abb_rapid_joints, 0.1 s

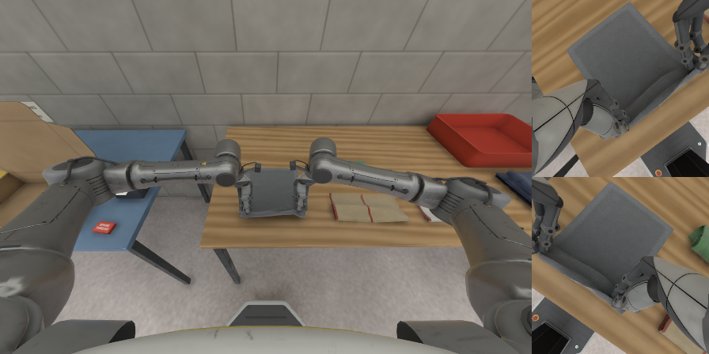R joints 49 48 -61 120 71 -87 74, 483 -121 73, -64 9 -76, 76 11 -64, 0, tips 17 44 135, 26 59 137, 7 58 135, -11 51 132. L joints 58 45 -71 119 72 -81 82, 476 67 72, -64 -8 -76, -76 11 63, 0, tips 17 -41 135, 24 -53 135, 6 -55 137, -11 -52 132. Torso joints 748. Base. Head 0 49. Camera 134 0 644, 66 0 -75, 0 -100 0
T_ROB_R: MoveAbsJ [49.4,48.2,-60.6,120.3,71.0,-86.9,74.3], vmax, fine, tool0;
T_ROB_R: g_MoveTo 0.0;
T_ROB_R: Set_thumb [17.3,43.7,135.2];
T_ROB_R: Set_index [25.7,58.7,137.0];
T_ROB_R: Set_middle [7.2,58.0,134.9];
T_ROB_R: Set_ring [-11.3,51.4,131.7];
T_ROB_L: MoveAbsJ [58.3,44.5,-71.3,119.4,71.8,-81.0,82.0], vmax, fine, tool0;
T_ROB_L: g_MoveTo 0.0;
T_ROB_L: Set_thumb [16.9,-40.7,134.9];
T_ROB_L: Set_index [24.3,-52.7,135.1];
T_ROB_L: Set_middle [6.3,-55.3,136.6];
T_ROB_L: Set_ring [-10.8,-51.8,131.7];
Set_torso [747.9];
Set_base [0.0,0.0,0.0];
Set_head [0.1,48.6];

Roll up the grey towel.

T_ROB_R: MoveAbsJ [49.6,48.0,-60.6,119.6,71.6,-87.0,73.6], vmax, fine, tool0;
T_ROB_R: Set_thumb [22.4,82.0,116.0];
T_ROB_R: Set_index [20.1,34.0,125.5];
T_ROB_R: Set_middle [5.6,48.6,129.8];
T_ROB_R: Set_ring [-11.3,51.9,131.5];
T_ROB_L: MoveAbsJ [58.5,44.3,-71.3,118.7,72.5,-81.0,81.2], vmax, fine, tool0;
T_ROB_L: Set_thumb [19.0,-60.5,127.8];
T_ROB_L: Set_index [21.8,-42.7,130.2];
T_ROB_L: Set_middle [5.9,-47.5,132.6];
T_ROB_L: Set_ring [-10.9,-52.0,131.6];
Set_base [0.1,0.0,0.0];
